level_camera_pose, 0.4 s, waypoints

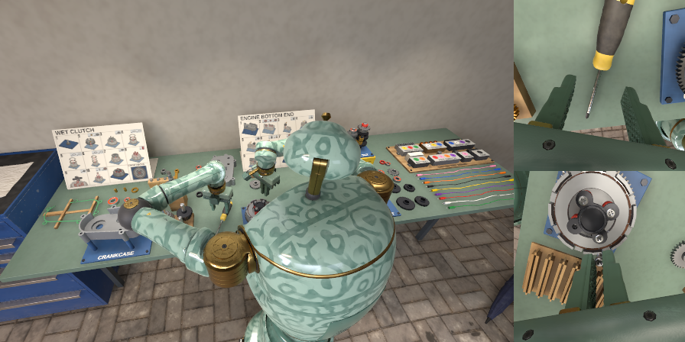R 29 715 671, 0 100 1, -70 -1 71, 9. L -160 777 633, -1 100 0, 97 1 -23, 50. Base. Camera 865, 0 67 75, 100 1 0
R507679418500600501430499571009 L460694408499600500597501477050 B500500500

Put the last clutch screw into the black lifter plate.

R507686408501600500419500559000
